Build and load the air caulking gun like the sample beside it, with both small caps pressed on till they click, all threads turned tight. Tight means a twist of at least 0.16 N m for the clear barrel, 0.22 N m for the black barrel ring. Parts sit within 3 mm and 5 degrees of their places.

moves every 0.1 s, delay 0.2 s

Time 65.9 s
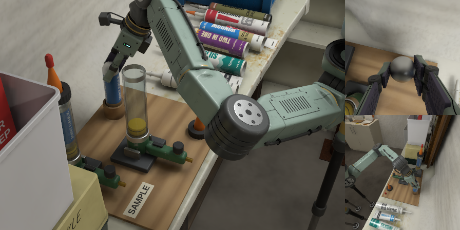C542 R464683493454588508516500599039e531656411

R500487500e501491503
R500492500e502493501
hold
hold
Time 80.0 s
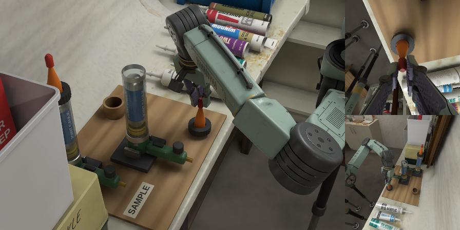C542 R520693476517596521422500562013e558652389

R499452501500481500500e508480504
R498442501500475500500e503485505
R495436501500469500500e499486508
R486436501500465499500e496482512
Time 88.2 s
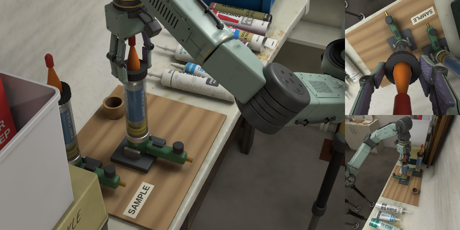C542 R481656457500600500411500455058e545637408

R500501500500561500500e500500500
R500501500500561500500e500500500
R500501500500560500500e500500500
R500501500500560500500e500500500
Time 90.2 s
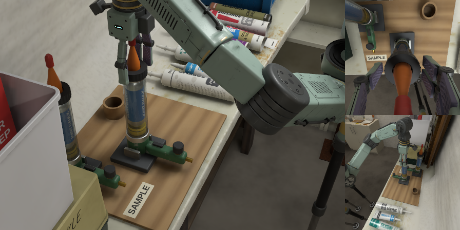C542 R481657457500600500539500592069e545636408

R500500500500442500500
R500500499500442500500e506492501
R500499500500443500500e500501500
R500500500500442500500
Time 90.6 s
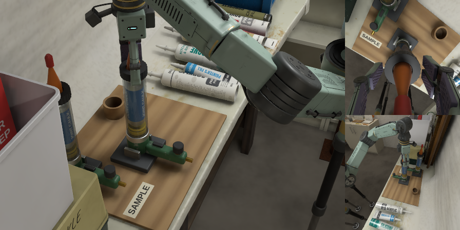C542 R481656457500600500463500593069e549630409

R500500500500442500500e498502500
R500499500500442500500
R500500500500443500500e499501500
R500500500500442500500e501499500
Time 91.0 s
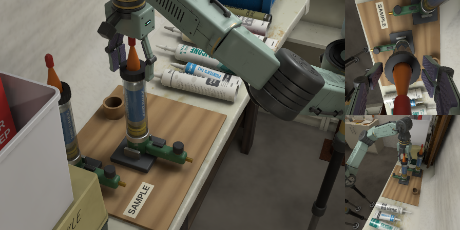C542 R481656457500600500407500536069e549631409

R500500500500442500500e499501500
R500500500500443500500e498502500
R500500500500443500500
R500500500500442500500e498502500
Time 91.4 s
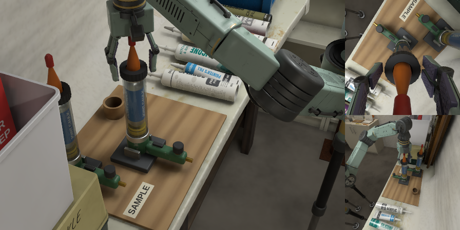C542 R481656457500600500410500456069e549631409

R500499500500443500500
R500500500501443500500e499501500
R500499500500443500500e500499500
R500500500500443500500e499501500
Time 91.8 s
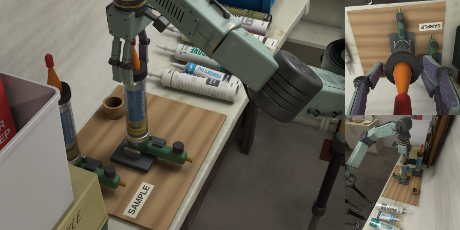C542 R481656457500600500471500404069e549630409

R500500500500443500500e499501500
R500500500500443500500e500500500
R500499500500446500486e501498500
R500500500500466500500
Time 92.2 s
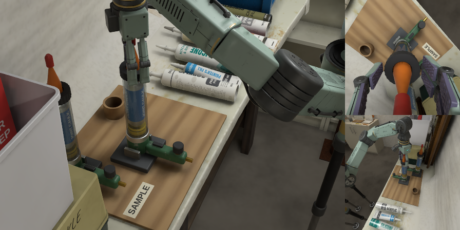C542 R481656457500600500541500409069e549631409

hold
R500500500500498500500
hold
hold
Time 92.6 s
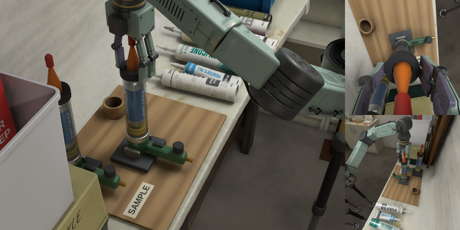C542 R481656457500600500581500441058e549630409

R500500500500504500495
R500500500500523500500
R500500500500544500500
R500500500500556500500e488518497
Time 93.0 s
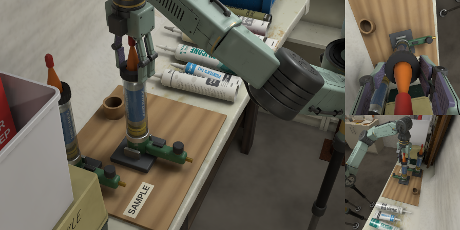C542 R481656457500600500578500437058e548631409

R500500500500558500500e492512499
R500500500500559500500e497506499
R500500500500558500500e499502500
R500500500500558500500e500500500
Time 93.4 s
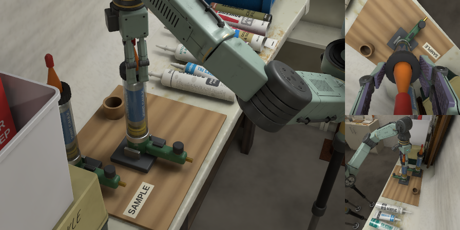C542 R481656457500600500521500402057e545636408

R500500500500559500500e500500500
R500500500500559500500e500500500
R500500500500558500500e500500500
R500500500500559500500e500500500
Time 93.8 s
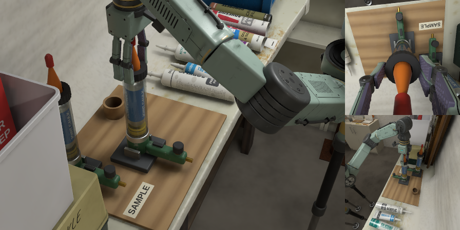C542 R481656457500600500434500425057e545637408

R500500500500558500500e500500500
R500500500500558500500e500500500
R500500500500558500500e500500500
R500500500500559500500e500500500
